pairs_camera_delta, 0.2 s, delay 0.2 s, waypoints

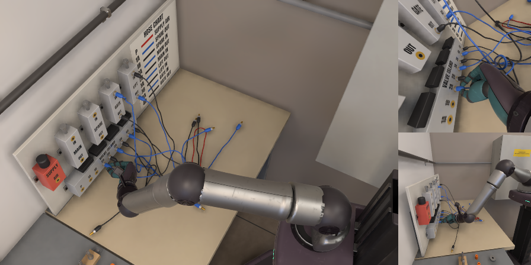R -310 121 1421, -79 -14 60, 58 -52 63, 0, tips 11 38 123, 16 57 126, 6 44 70, -10 41 62, -22 40 56. Base. Camera 1280, 0 -59 -80

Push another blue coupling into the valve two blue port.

position x=+2 y=+1 z=-2 rotation rx=+1.1 ry=-0.4 rz=-0.5 grip=+10 thumb thumb_x=+4 thumb_y=-10 thumb_z=+1 index index_x=-1 index_y=+9 index_z=-1 middle middle_x=+0 middle_y=+0 middle_z=+2 ring ring_x=+0 ring_y=+0 ring_z=+2 little little_x=+0 little_y=+0 little_z=+2 | base forward=+0 left=+0 turn_left=+0.0
